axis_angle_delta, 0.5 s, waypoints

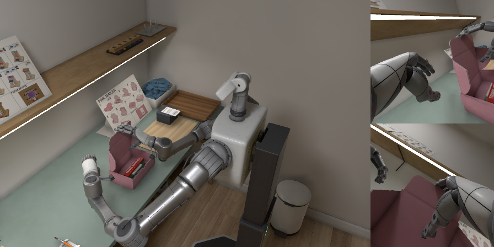R 663 16 1050, 87 19 -46, 45 9 89, 104, tips 8 -15 130, 25 126 128, 7 117 133, -12 120 128. L 683 226 1014, 34 -58 -74, -69 38 -61, 56, tips 13 -15 134, 24 -87 136, 7 -87 135, -12 -88 131. Base. Camera -267 1144 2171, 36 -73 -58, -89 -46 2

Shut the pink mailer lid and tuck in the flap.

right position: -3.8 -0.3 -3.5; rotation: -0.38 0.91 -0.17 1.2; thumb: 0.0 0.0 0.0; index: -0.1 -2.4 0.8; middle: 0.0 0.0 0.0; ring: 0.0 -0.3 0.1
left position: 0.1 0.0 -0.1; rotation: 0.70 0.72 0.02 0.4; gripper: 5.6; thumb: 0.0 0.1 0.0; index: 0.0 0.0 0.0; middle: 0.0 0.0 0.0; ring: 0.0 0.0 0.0
base: 0.0 0.0 0.0
